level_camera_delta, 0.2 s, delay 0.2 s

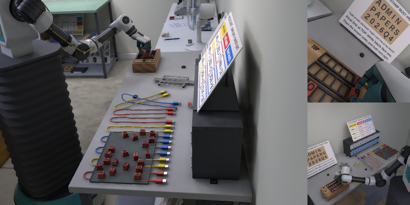R -92 637 1772, 1 100 -1, 100 -1 -10, 7, tips 15 31 124, 15 61 125, 6 45 63, -10 43 56, -22 42 51. Base. Camera 1570, -3 48 88, 100 7 0

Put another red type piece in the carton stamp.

R500508501500500500493t500508498i502492498m500500500r500500500l500500500 B500500500
